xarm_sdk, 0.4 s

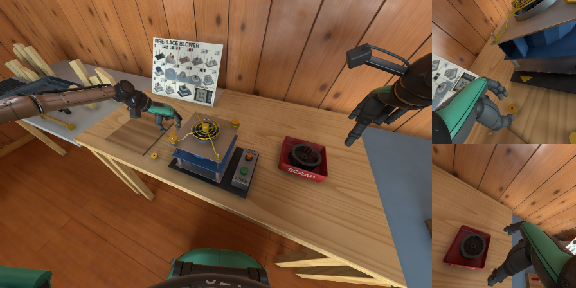R 438 -322 228, 0 0 -100, 82 -57 0, 96, tips 15 -12 123, 23 106 124, 6 106 126, -10 40 66, -22 39 60. L 595 240 51, 1 0 -100, -49 87 -1, 40, tips 15 -19 125, 24 -75 126, 7 -75 126, -10 -41 66, -21 -39 60. Base. Head 4 41. Camera 143 6 480, 65 5 -75, 7 -100 -1
right.set_servo_cartesian([437.9, -322.5, 227.6, -179.9, 0.2, 55.2])
right.set_gripper_position(850)
right.move_thumb(15.4, -12.3, 123.0)
right.move_index(23.4, 106.0, 124.1)
right.move_middle(6.1, 106.2, 125.5)
right.move_ring(-9.9, 40.1, 65.9)
right.move_little(-21.5, 38.7, 59.8)
left.set_servo_cartesian([594.6, 239.7, 51.3, -179.4, 0.6, -150.5])
left.set_gripper_position(357)
left.move_thumb(14.7, -19.4, 124.7)
left.move_index(24.2, -74.8, 125.9)
left.move_middle(6.8, -74.6, 125.7)
left.move_ring(-9.9, -40.7, 65.8)
left.move_little(-21.4, -39.2, 59.7)
base.move(0.0, 0.0, 0.0)
head.move(4.0, 41.1)

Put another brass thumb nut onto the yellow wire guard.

right.set_servo_cartesian([438.0, -322.4, 227.7, -179.9, 0.2, 55.2])
right.move_thumb(15.5, -12.4, 123.2)
right.move_index(23.4, 106.0, 124.2)
right.move_middle(6.0, 106.7, 125.5)
right.move_ring(-9.9, 40.0, 65.9)
right.move_little(-21.3, 38.6, 59.8)
left.set_servo_cartesian([594.8, 239.5, 44.9, -179.4, 0.7, -150.4])
left.move_thumb(14.6, -19.5, 124.7)
left.move_index(24.2, -74.9, 125.9)
left.move_middle(6.8, -74.7, 125.7)
left.move_ring(-9.9, -40.7, 65.7)
left.move_little(-21.3, -39.5, 59.3)
base.move(0.0, 0.1, 0.0)
